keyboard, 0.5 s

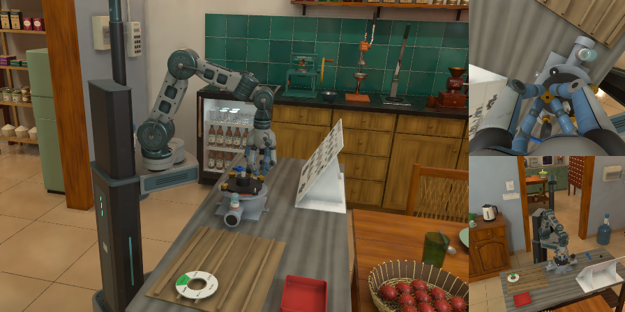R 107 533 1344, 0 100 0, -82 0 57, 19, tips 0 -18 157, 20 0 157, 0 20 157, -19 0 157. Base. Camera 705, 1 34 94, 100 -3 0

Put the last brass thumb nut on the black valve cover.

> a11 f8 s28 x14
